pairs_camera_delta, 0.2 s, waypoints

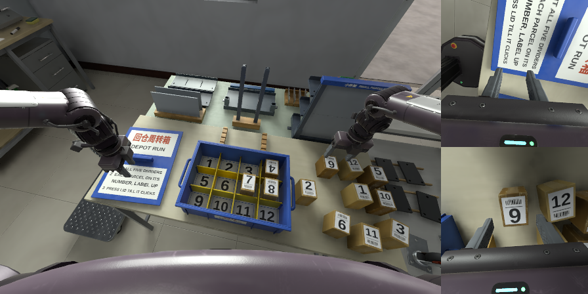R 473 38 713, 0 58 81, 98 16 -11, 72. L -324 76 624, 0 59 81, 0 -81 59, 40. Base. Head 0 54. Camera 1513, 0 -58 -81

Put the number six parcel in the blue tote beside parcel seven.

R: position x=+0 y=+7 z=+12 rotation rx=+0.0 ry=-0.2 rz=-0.2 | L: position x=+0 y=+0 z=+0 | base forward=+0 left=+0 turn_left=+0.0
